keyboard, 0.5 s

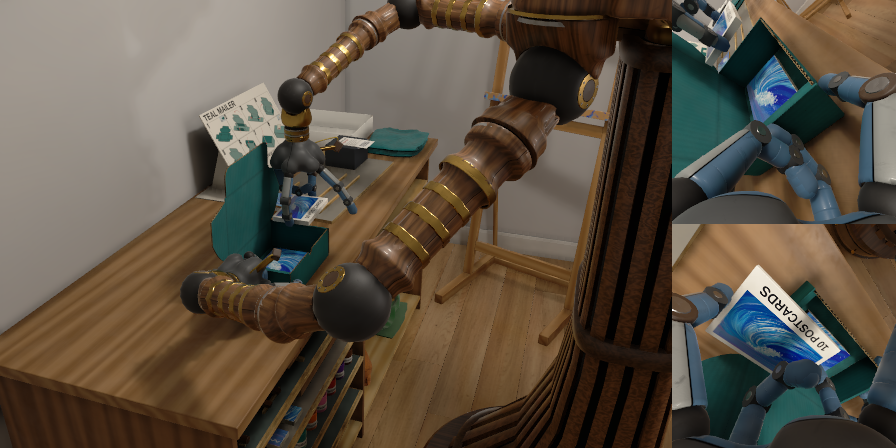R -94 675 1501, 1 100 0, -32 0 -95, 134, tips 0 -89 180, 139 0 161, 0 65 182, 26 0 113. L -156 757 1291, 34 40 85, 93 -1 -36, 154, tips 0 67 181, -28 0 107, 0 -107 176, 16 0 138. Base. Camera 803, 0 43 90, 100 0 0

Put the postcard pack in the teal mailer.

R> a37 f10 s95 x15 L> s1 x14
